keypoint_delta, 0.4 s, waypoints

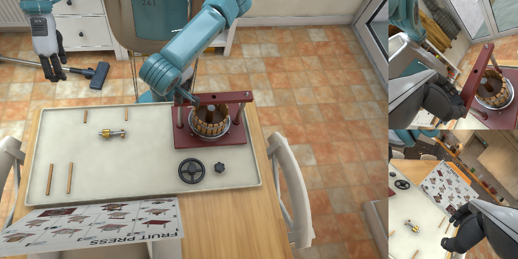R -306 570 481, 0 100 0, 9 0 -100, 39, tips 15 20 124, 22 74 126, 4 73 125. L 7 653 475, 0 100 1, -34 0 -94, 29, tips 19 -23 125, 22 -67 125, 3 -67 125. Base. Camera 860, 6 88 48, 100 -6 0

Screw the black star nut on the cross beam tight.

R500500500499500505500500496t500499500i500500500m500500500 L500471501514500475485501522t497509499i500489500m501489500 B500500500
